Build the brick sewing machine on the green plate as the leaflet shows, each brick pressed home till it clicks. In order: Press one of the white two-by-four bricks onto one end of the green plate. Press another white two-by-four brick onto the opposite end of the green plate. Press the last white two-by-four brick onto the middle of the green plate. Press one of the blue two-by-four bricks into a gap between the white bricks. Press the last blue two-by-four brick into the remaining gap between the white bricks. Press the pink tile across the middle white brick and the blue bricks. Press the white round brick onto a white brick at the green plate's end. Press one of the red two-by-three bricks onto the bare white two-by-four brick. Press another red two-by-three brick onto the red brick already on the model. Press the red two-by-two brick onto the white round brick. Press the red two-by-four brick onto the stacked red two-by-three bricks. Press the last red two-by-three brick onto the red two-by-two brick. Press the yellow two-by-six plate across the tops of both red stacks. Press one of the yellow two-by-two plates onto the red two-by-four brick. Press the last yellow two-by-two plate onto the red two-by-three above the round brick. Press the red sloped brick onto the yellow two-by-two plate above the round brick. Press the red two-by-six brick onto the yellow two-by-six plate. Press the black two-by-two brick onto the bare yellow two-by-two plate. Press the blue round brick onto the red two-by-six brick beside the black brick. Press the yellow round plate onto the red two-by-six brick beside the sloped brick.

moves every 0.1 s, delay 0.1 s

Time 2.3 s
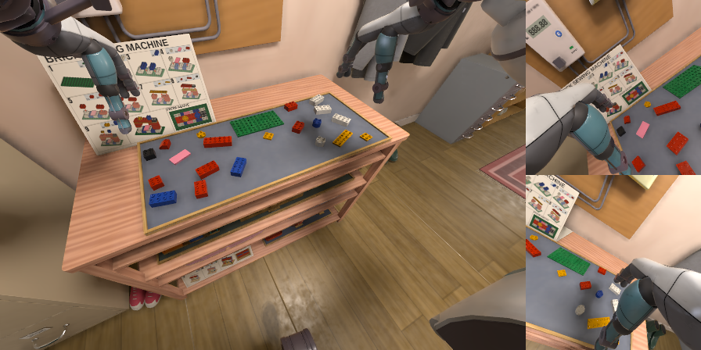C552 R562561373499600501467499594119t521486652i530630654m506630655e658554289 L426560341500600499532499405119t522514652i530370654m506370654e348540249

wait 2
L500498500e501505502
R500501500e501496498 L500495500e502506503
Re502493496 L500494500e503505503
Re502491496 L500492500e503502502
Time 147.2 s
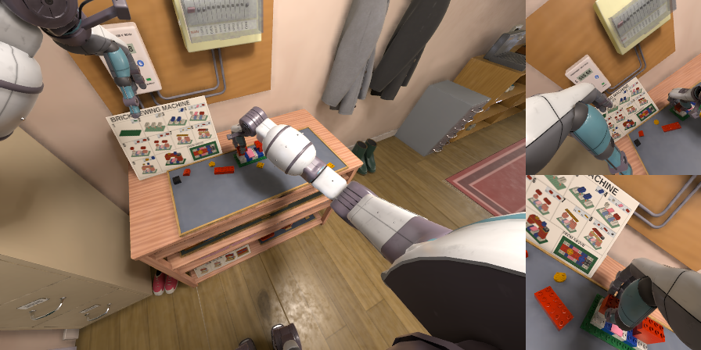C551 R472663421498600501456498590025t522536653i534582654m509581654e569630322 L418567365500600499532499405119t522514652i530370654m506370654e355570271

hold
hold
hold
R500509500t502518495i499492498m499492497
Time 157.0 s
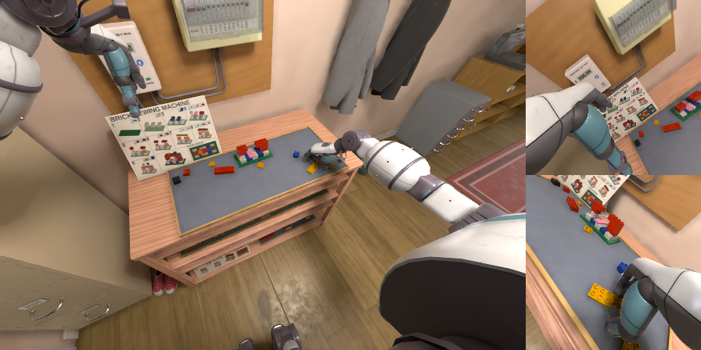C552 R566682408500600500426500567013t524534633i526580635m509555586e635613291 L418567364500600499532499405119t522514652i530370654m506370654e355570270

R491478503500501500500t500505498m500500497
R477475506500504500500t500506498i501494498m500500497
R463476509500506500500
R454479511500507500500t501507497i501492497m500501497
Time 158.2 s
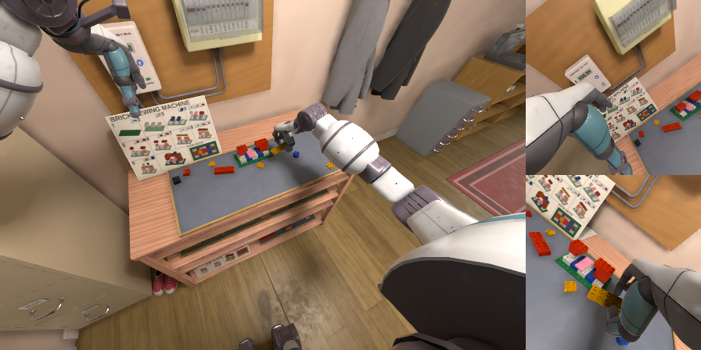C552 R516658421500600499447501585013t524534633i526580635m509555579e603623314 L418567364500600499532499405119t522514652i530370654m506370654e355570270

R452486512500507500500
R452490512500508500500
R453495511501507499500
R465504508501505499500
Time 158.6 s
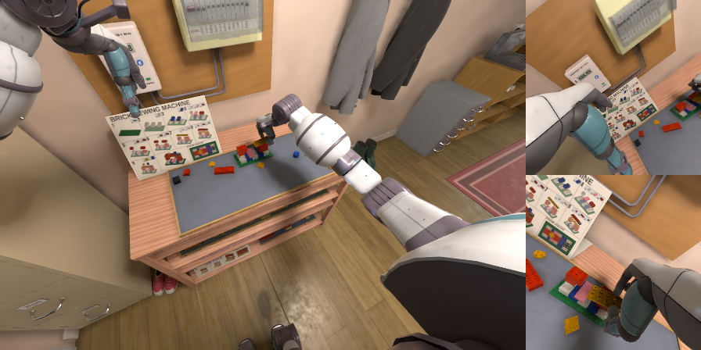C552 R498654426500600499455501589013t524534633i526580636m509555579e584625322 L418567364500600499532499405119t522514652i530370654m506370654e355570270

R480512505
R494511502
hold
R501500500
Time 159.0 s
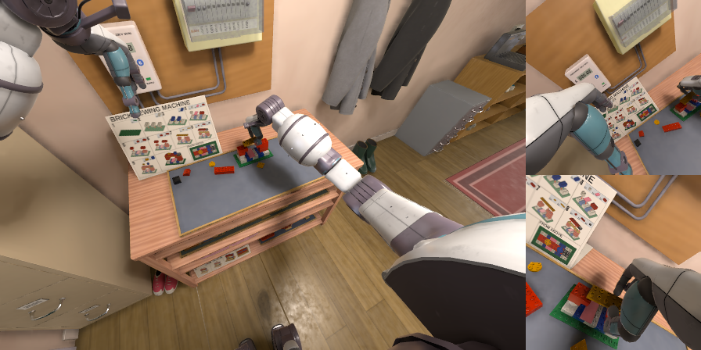C552 R490657427501600499458501591013t524534633i526580636m509555579e578626323 L418567364500600499532499405119t522514652i530370654m506370654e355570270

hold
hold
hold
R501504500498500504500
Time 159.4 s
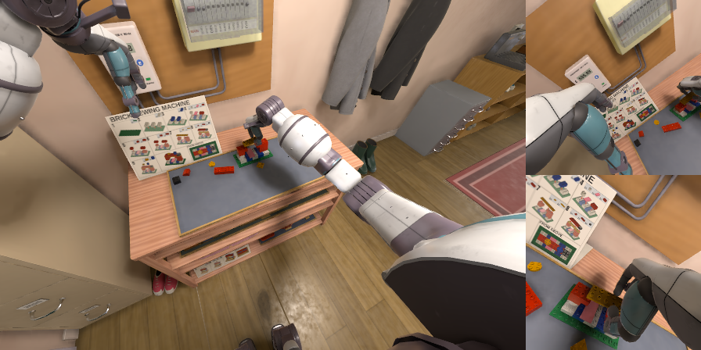C552 R490657427501600500458501591013t524534633i526580636m509555579e579626323 L418567364500600499532499405119t522514652i530370654m506370654e355570270

R502507500496500507500
R502508501496500508500
R501507501496500508500
R500506500
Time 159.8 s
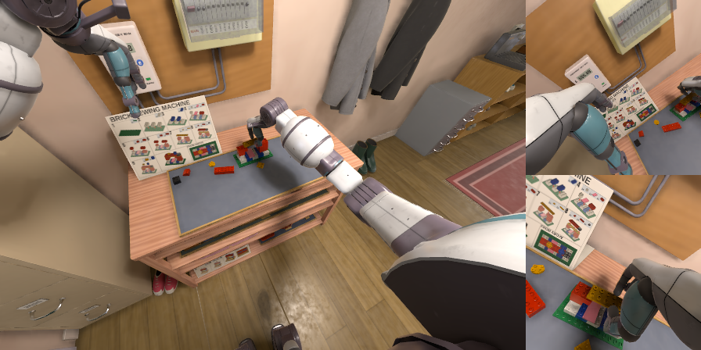C552 R490660427491599495458501591013t524534633i526580636m509555579e579627321 L418567364500600499532499405119t522514652i530370654m506370654e355570270

R500505500499500502500
R500503500
R501503499
R501502500
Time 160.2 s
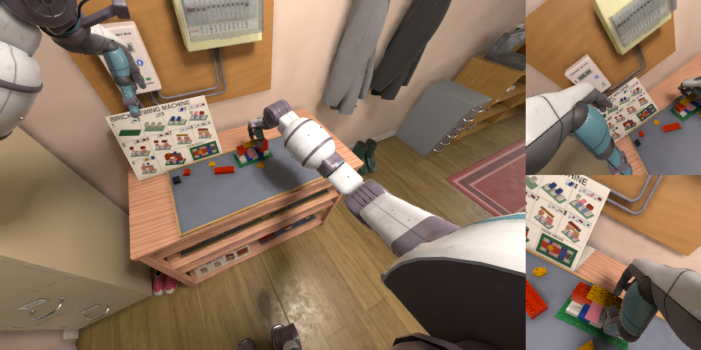C552 R490662427488599493458501591013t524534633i526580636m509555579e579628320 L418567364500600499532499405119t522514652i530370654m506370654e355570270

hold
R500501501
R499502500
hold
R500502500
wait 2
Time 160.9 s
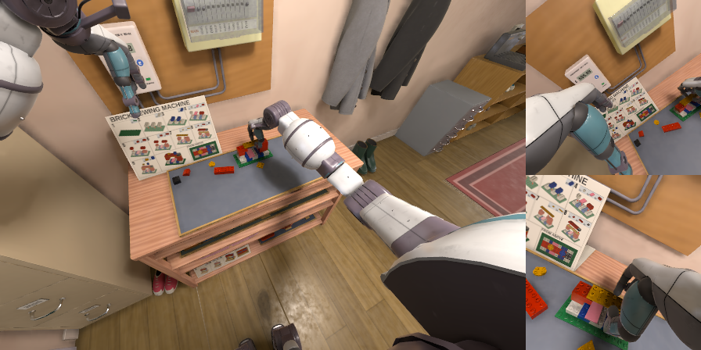C551 R490662427488599493458501591013t525534633i526580636m509555579e579628320 L418567364500600499532499405119t522514652i530370654m506370654e355570270

R500501500t500504499i501496498
R500500500t501500500i500499500
Rt500499500i500501500
R500498500501500499500
R500493498504500494500t500498500i500502500
R500489496507500489500t500498500i500503500m500500501
R500491497505500491500t500498500i500504500m500499507
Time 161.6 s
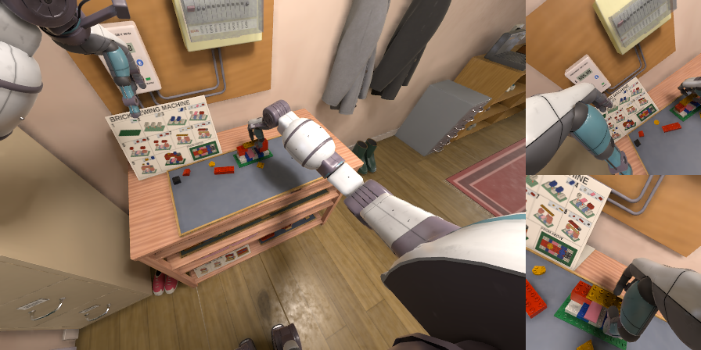C552 R490659427496600499458500591016t525532633i526582636m509555579e580627321 L418567364500600499532499405119t522514652i530370654m506370654e355570270

Ri499503500m500498509
R500500500m500499509
Rt500502500i500497500m500500508
Rt500505500i501495500
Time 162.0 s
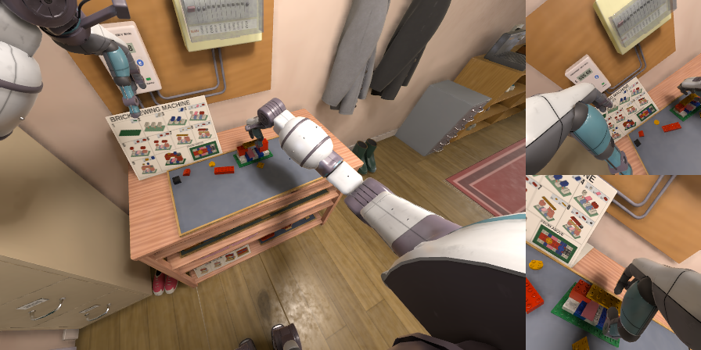C552 R491659426500600500458500591018t525531633i525585636m509554589e580627321 L418567364500600499532499405119t522514652i530370654m506370654e355570270

Ri501495500
Ri501495500
Ri500495500
Rt499502500
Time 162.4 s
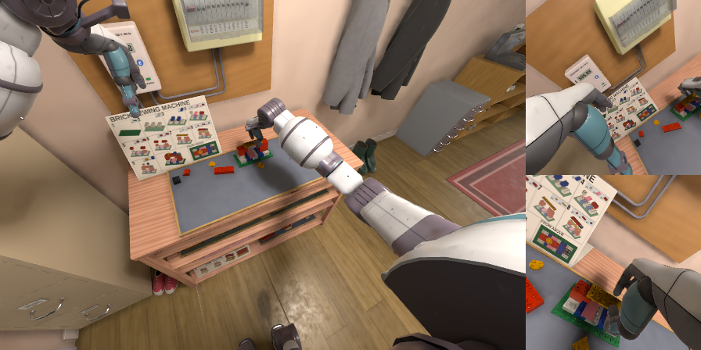C551 R490659427500600500458500591010t525536633i526578636m509554593e580627321 L418567364500600499532499405119t522514652i530370654m506370654e355570270

Rt499502500
Rt500503500
Rt500503500
Rt500501499i500498499m500500499
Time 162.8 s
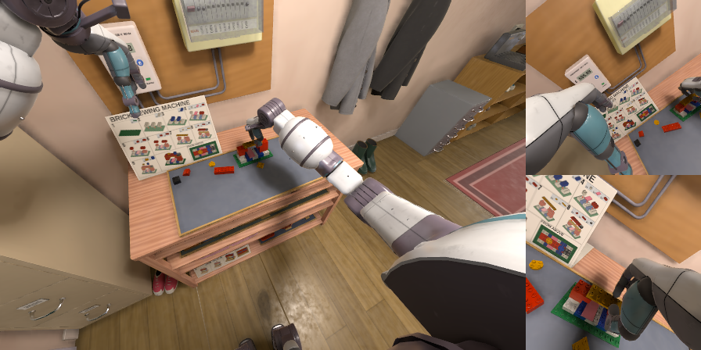C552 R490659426500600500458500591006t524539634i526576636m509554593e579627321 L418567364500600499532499405119t522514652i530370654m506370654e355570270

Ri500498500m500501500
R500502500t500503500
R500503500t500502499i500498499
R500504500t500501501i500499500
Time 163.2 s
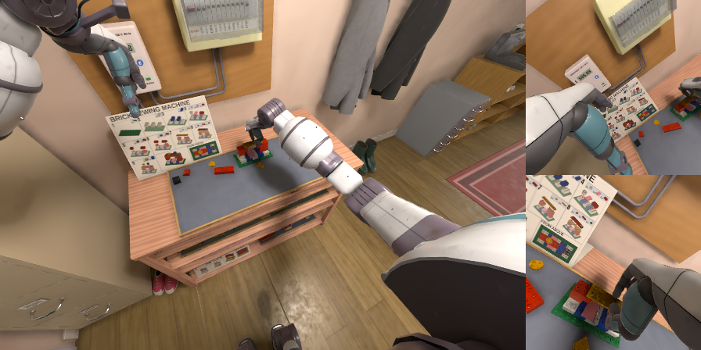C552 R490659427500600500458500591002t524541633i527573635m509555593e579627321 L418567364500600499532499405119t522514652i530370654m506370654e355570270

R500505500t500499500
R500510500t500502499i500498499m500499499
R500515499t500502500i500501500m500499500
R500520499
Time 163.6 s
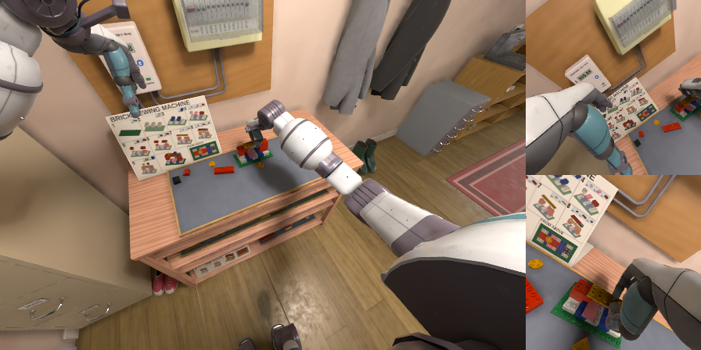C551 R490662427499600500458499591001t524541632i527572633m509554592e579628321 L418567365500600499532499405119t522514652i530370654m506370654e355570271

R500522500i500500501
R500522500t501503500i500499501m500500497
Rm500500496
Rm500500496
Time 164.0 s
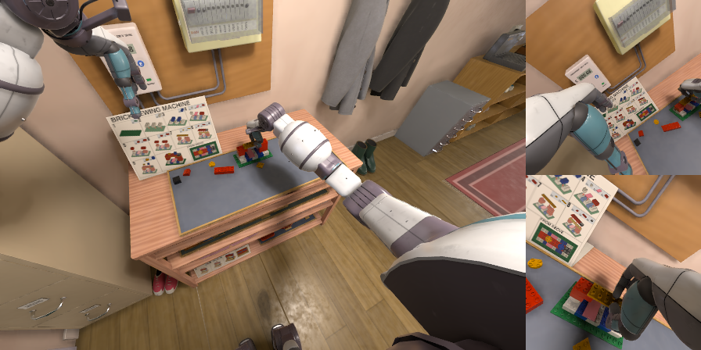C551 R490662428498600501458498591002t524540632i528571631m509554590e579628321 L418567365500600499532499405119t522514652i530370654m506370654e355570271

Rm500500496
R500518499
R500509499t501502500i499502504m499500500
R501498499t501500501i499505505m500500503e503496504
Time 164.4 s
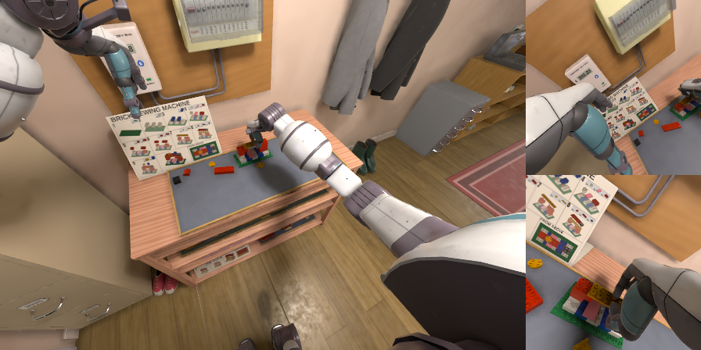C551 R490662428498600501458498591002t524541633i528572631m509554587e579628321 L418567365500600499532499405119t522514652i530370654m506370654e355570271

R504487499499501498500t500494501i498510504m500502504e506493505
R510478498500503499500t500490501i498514503m500500503
R526480495500509500500t500488501i498514501m500500504
R542492491499515500500t500490501i499509500
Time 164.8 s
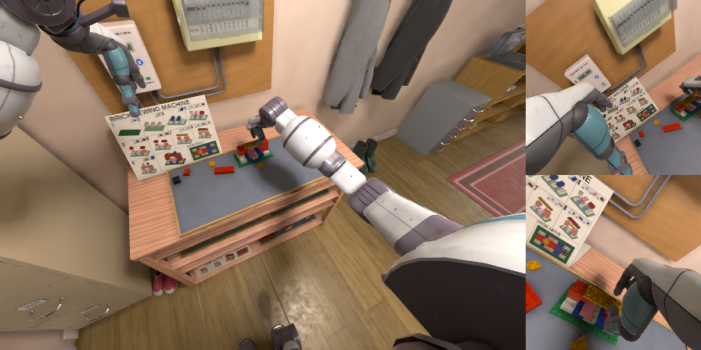C552 R496655425499600501464499593018t524532634i525586635m508554591e584626320 L418566364500600499532499405119t522514652i530370654m506370654e356569270

R549503490499518500500t500494500
R549507491499520500500
R548510491499520499500
R548511491500520499500
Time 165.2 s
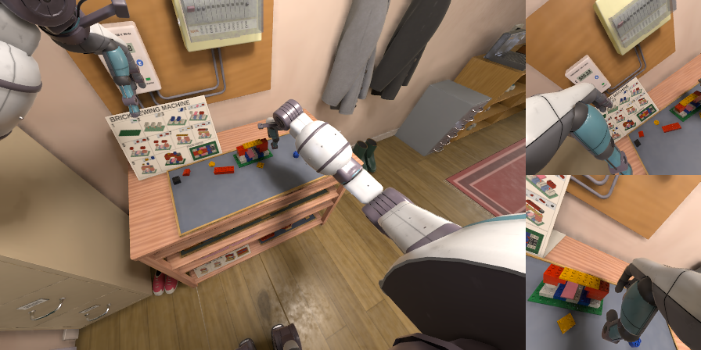C552 R516657421499600500491500600025t524526634i525590635m509554593e594630311 L418566364500600499532499405119t522514652i530370654m506370654e355570270

R548510491500520499500
R548510490499520499500e520503482
R549510491499520499500
R548510491500519499500
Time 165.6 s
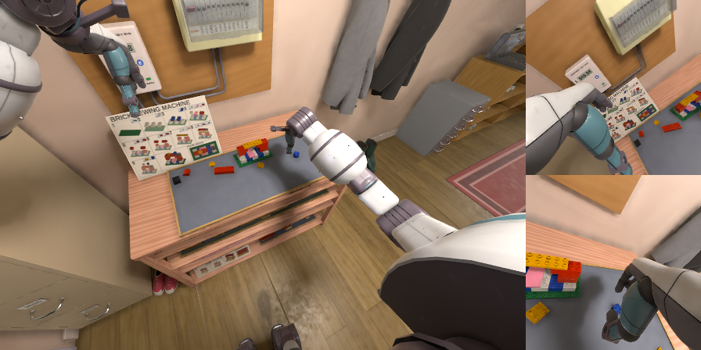C551 R536660418499600500520500598026t524526634i525590635m509554593e603632303 L418566364500600499532499405119t522514652i530370654m506370654e355570270

R548511491500519499500
R548510491499520499500
R548510491499520499500
R548511491500520499500e512502485
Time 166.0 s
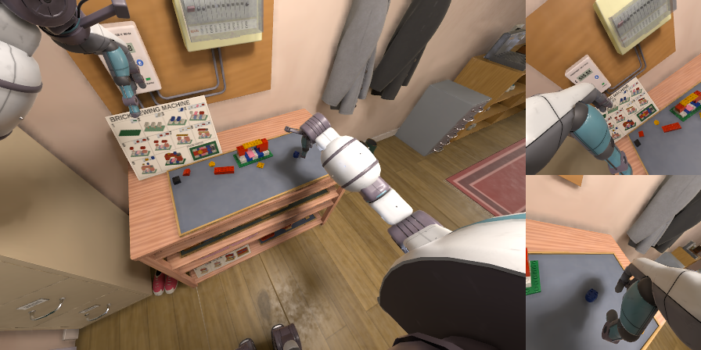C552 R557664414499600500547500588026t524526634i525590635m509554593e609633295 L418567364500600499532499405119t522514652i530370654m506370654e355570270

R548511491500520499500e512501486
R548511491499520499500e509502487
R547514491499520500500e507503487
R544517491500519499500
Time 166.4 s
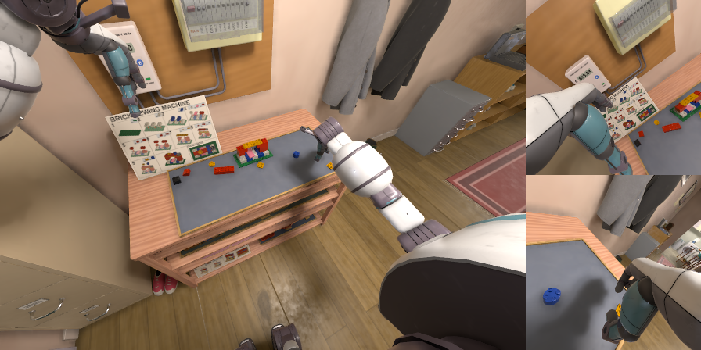C552 R577669410499600500571501571026t524526634i525590635m509554593e613634289 L418567364500600499532499405119t522514652i530370654m506370654e355570270

R533521494500514499500
R520521496500508499500
R509515498499504499500
R503506499
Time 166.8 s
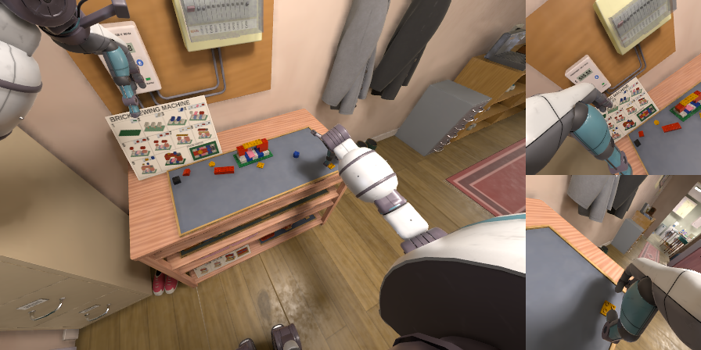C552 R587676407499600500580500560026t524526634i525590635m509554593e613636286 L418567364500600499532499405119t522514652i530370654m506370654e355570270

hold
hold
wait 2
R499506497
R498511494500501500500
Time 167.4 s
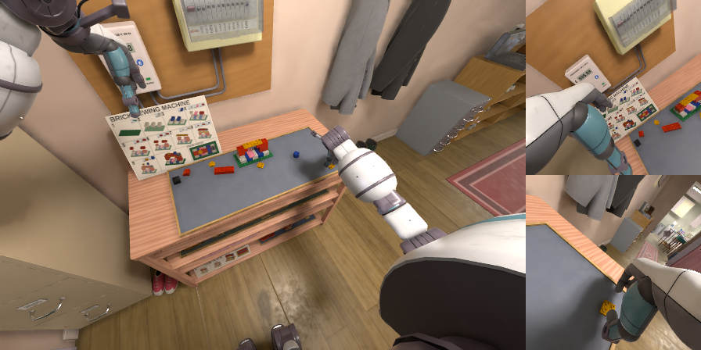C552 R587677407500600500580500560026t524526634i525590635m509554593e613636285 L418567364500600499532499405119t522514652i530370654m506370654e355570270

R498514495
R499514499
R500513500
R500511500
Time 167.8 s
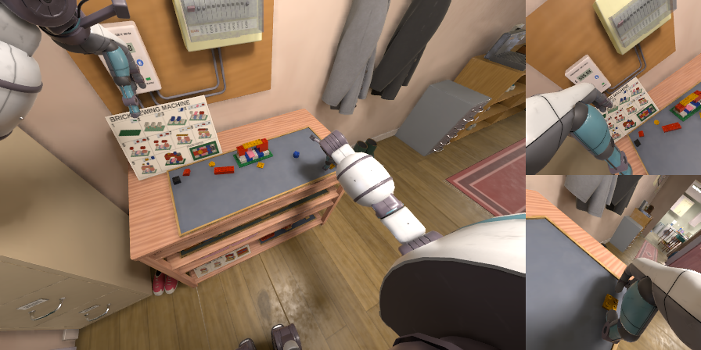C552 R587683406500600500581500559026t524526634i525590635m509554593e612638284 L418567364500600499532499405119t522514652i530370654m506370654e355570270

hold
hold
R500502499
hold
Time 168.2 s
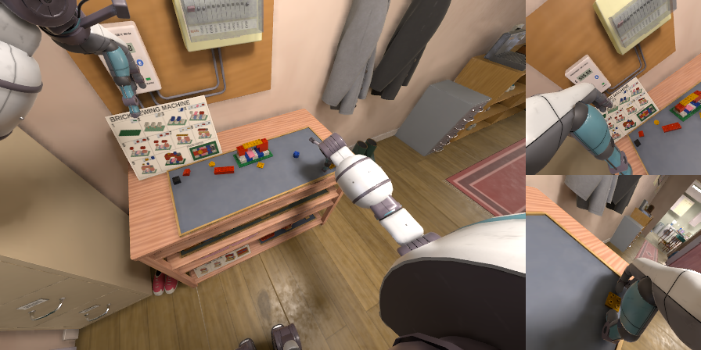C551 R587684406500600500581500559026t524526634i525590634m509554593e611638283 L418567364500600499532499405119t522514652i530370654m506370654e355570270

Rt500502500i500499501
Rt500505500i500496501
hold
Ri500495500
Rt500502499i501495500
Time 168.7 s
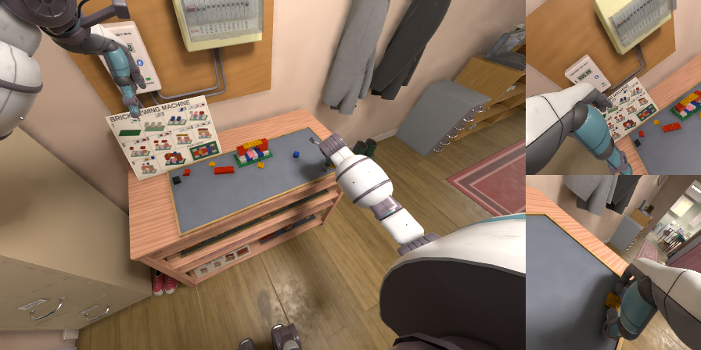C551 R587684406500600501581500559020t524531634i525587635m509554593e611638283 L418567364500600499532499405119t522514652i530370654m506370654e355570270

Ri501495500
Rt500502500i501495501
Rt500502500i500495500
Rt500503500i500495500
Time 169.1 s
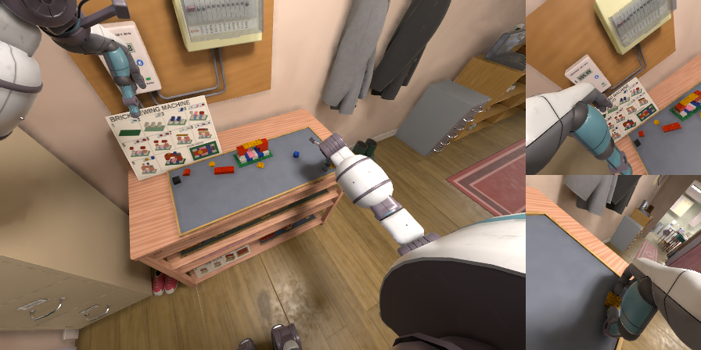C551 R587684406500600501581500559015t524533633i526583635m509554593e611638283 L418567364500600499532499405119t522514652i530370654m506370654e355570270

Rt500503500i501495500
Rt500499500i500499500
Rt500501499i500497499m500500498
Rm500499496
R499500500t500503499
R499498500i500496499m500500496
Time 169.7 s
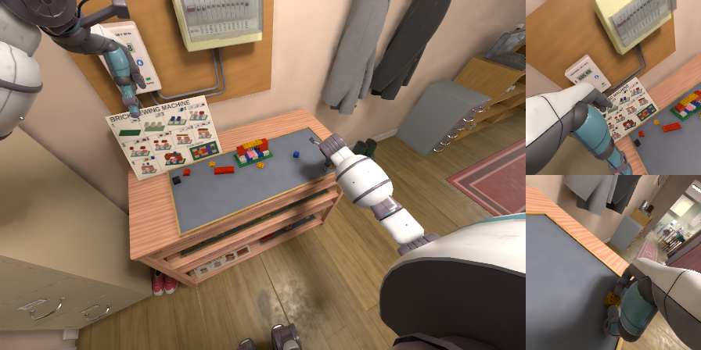C551 R587684406500600500581500559013t524534633i526581635m509554590e611638283 L418567364500600499532499405119t522514652i530370654m506370654e355570270

R500495500m500500497
R500491500t501503499i501496499m500500497e504496502
R495483501500498500500t501504499i501495499m500500497e504494505
R488477504500496500500e503494508
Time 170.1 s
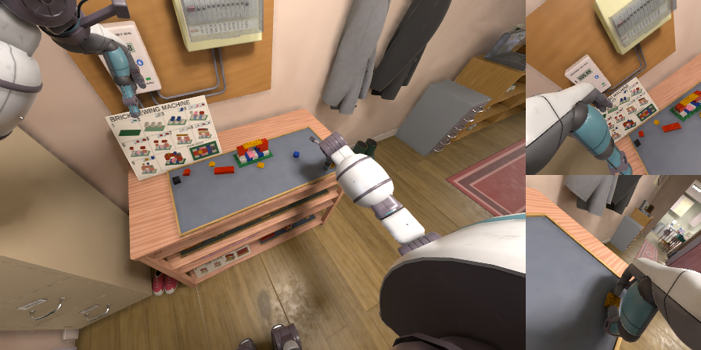C552 R587681406500600500581500559013t525534633i526580635m509554586e612637284 L418567364500600499532499405119t522514652i530370654m506370654e355570270

R477477508500490500500t500506498i501494498m500500497
R467480511500484500500
R461483512500481500500t500508497i501493497m500500497
R460485512500480500500
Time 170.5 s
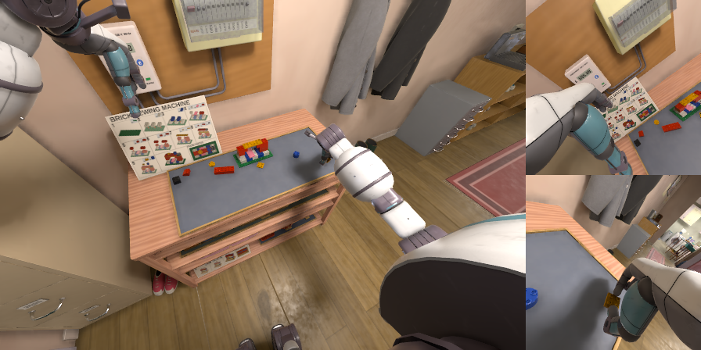C552 R575672410500600500569500572012t524534633i526580636m509554583e612635290 L418567364500600499532499405119t522514652i530370654m506370654e355570270

R460488512500480501500i501492497m500501497
R460488513500480501500
R459489513500481501500
R459489513500481501500m500501498e492493518
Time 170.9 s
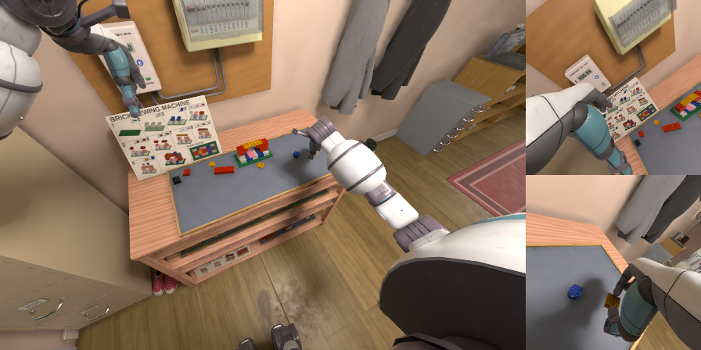C551 R556666416500600500542500591013t524534634i526580636m509555580e608633297 L418567364500600499532499405119t522514652i530370654m506370654e355570270

R459489513500480501500
R459489513500480501500
R459489513500481501500
R459489513500481501500
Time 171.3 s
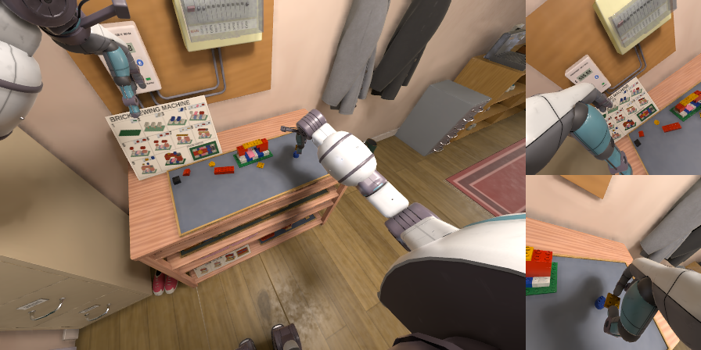C552 R541662421500600499518501598013t524534634i526580636m509556578e604630305 L418567364500600499532499405119t522514652i530370654m506370654e355570270

R459489513500480501500
R459490513500480501500
R459490513501480501500
R459490513500481501500
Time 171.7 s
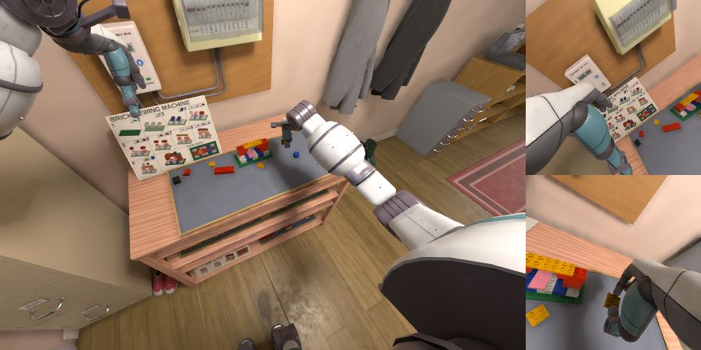C552 R523657426501600499489501599013t524534634i526580636m509556578e596626314 L418567364500600499532499405119t522514652i530370654m506370654e355570270

R458492514500481500500
R460496514500481500500
R468507510500486501500
R480514506501492501500
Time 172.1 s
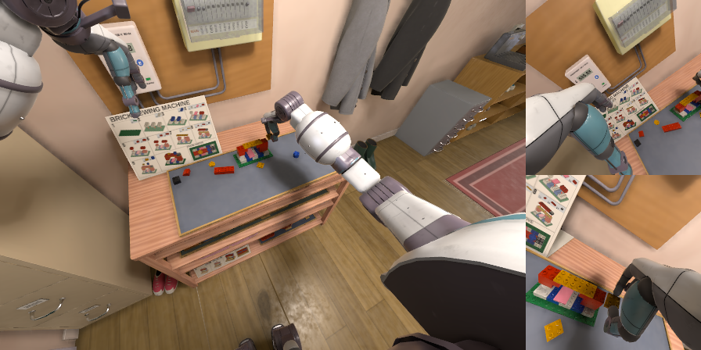C552 R505655432501600499461501592013t524534634i526580636m509556578e587623322 L418567364500600499532499405119t522514652i530370654m506370654e356570270

R491512502501496501500
hold
hold
hold
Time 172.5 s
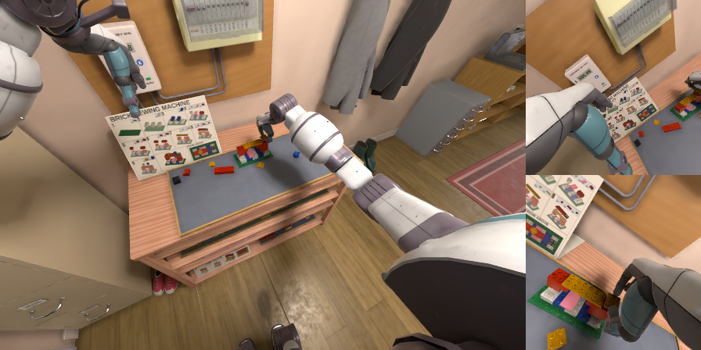C552 R502658433501600500457500590013t524534634i526580636m509556578e585624322 L418567364500600499532499405119t522514652i530370654m506370654e355570270

hold
hold
R501503501498503504500
R502505502496505508500
